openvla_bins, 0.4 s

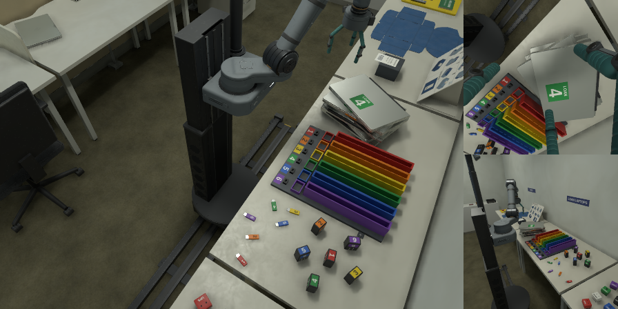R 501 -448 1463, 0 61 79, 55 -66 51, 128. Base. Camera 1192, 0 -61 -79

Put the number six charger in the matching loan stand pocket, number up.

127 141 123 128 122 124 172 128 128 128
